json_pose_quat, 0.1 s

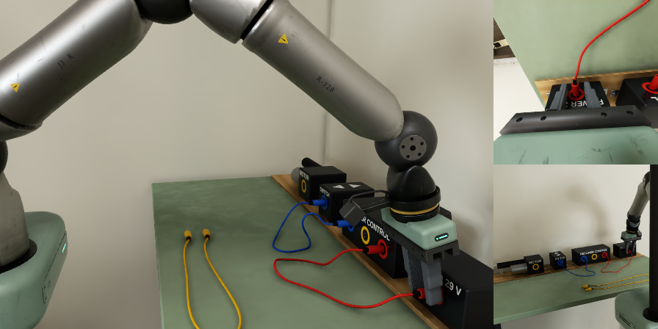R 676 -186 838, 23 1 -97, 0 100 1, 32. Camera 296 -704 1160, 22 95 -23, 98 -22 0
{"arm": {"position": [0.676, -0.186, 0.838], "rotation": [0.117, 0.002, 0.993, 0.003], "gripper": 0.032}}

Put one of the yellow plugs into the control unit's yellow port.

{"arm": {"position": [0.676, -0.186, 0.840], "rotation": [0.117, -0.002, 0.993, 0.004]}}
